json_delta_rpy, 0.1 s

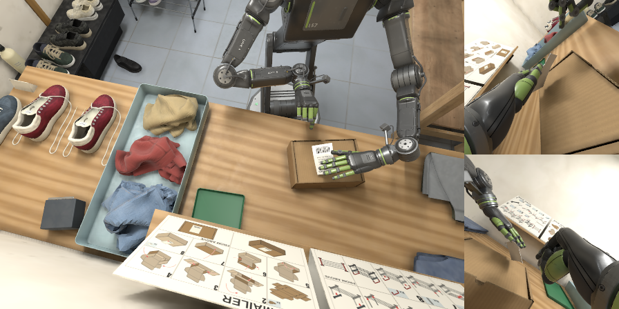R 473 -77 194, 83 2 -56, 56 1 83, 0, tips 21 44 81, 17 47 124, 6 43 74, -10 40 66, -22 39 60. L 622 37 123, 13 -31 -94, -2 95 -32, 29, tips 58 -103 74, 26 -141 100, 5 -153 102, -18 -145 97, -40 -123 85. Base. Camera 897 -375 1078, -34 0 -94, 4 100 -1

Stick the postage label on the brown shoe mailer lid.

{"left": {"thumb": {"thumb_x": -2.3, "thumb_y": -1.2, "thumb_z": 0.0}}}
